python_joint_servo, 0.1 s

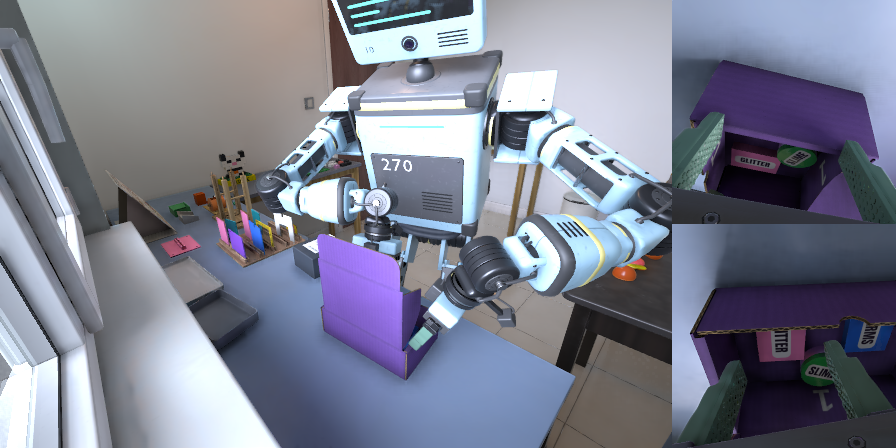R joints 85 16 -92 115 48 -95 96, 376 -5 93, 29 0 -96, -4 100 -1, 61. L joints 78 47 -75 102 87 -68 -50, 450 155 86, -7 -44 -89, 99 -15 0, 90. Torso joints 456. Base. Camera 944 280 552, -76 -51 -41, -53 85 -7
right.servo_j([1.481, 0.274, -1.601, 2.015, 0.830, -1.663, 1.675])
right.gripper.move(0.061)
left.servo_j([1.360, 0.819, -1.304, 1.781, 1.525, -1.182, -0.880])
left.gripper.move(0.090)
torso.move(0.456)
base.move(0.000, 0.000, 0.000)

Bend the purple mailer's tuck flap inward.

right.servo_j([1.556, 0.284, -1.567, 2.051, 0.927, -1.656, 1.521])
right.gripper.move(0.041)
left.servo_j([1.346, 0.809, -1.320, 1.765, 1.499, -1.170, -0.883])
